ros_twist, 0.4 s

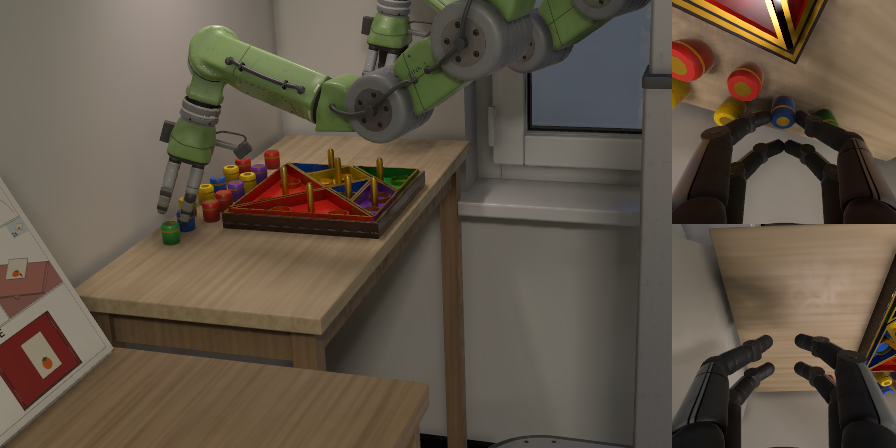R 445 -336 854, 17 0 -98, 0 100 0, 24, tips 18 -20 146, 18 20 146, -18 20 146, -18 -20 146. L 644 116 776, 32 13 -94, -39 92 0, 22, tips 19 18 146, 18 -21 146, -18 -7 143, -18 7 142. Base. Camera -202 1566 1340, 35 -87 -34, -94 -35 -6

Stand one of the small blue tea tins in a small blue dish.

right_twist: {linear: {x: 0.000, y: 0.000, z: 0.000}, angular: {x: 0.00, y: 0.00, z: 0.00}}
right_gripper: {position: 0.024}
right_thumb: {thumb_x: 0.000, thumb_y: 0.000, thumb_z: 0.000}
right_index: {index_x: 0.000, index_y: 0.000, index_z: 0.000}
right_middle: {middle_x: 0.000, middle_y: 0.000, middle_z: 0.000}
right_ring: {ring_x: 0.000, ring_y: 0.000, ring_z: 0.000}
left_twist: {linear: {x: -0.012, y: -0.022, z: 0.061}, angular: {x: 0.00, y: 0.00, z: -0.06}}
left_gripper: {position: 0.007}
left_thumb: {thumb_x: 0.000, thumb_y: 0.000, thumb_z: 0.000}
left_index: {index_x: 0.000, index_y: 0.000, index_z: 0.000}
left_middle: {middle_x: 0.000, middle_y: 0.000, middle_z: 0.000}
left_ring: {ring_x: 0.000, ring_y: 0.000, ring_z: 0.000}
cmd_vel: {linear: {x: 0.000, y: 0.000}, angular: {z: 0.000}}
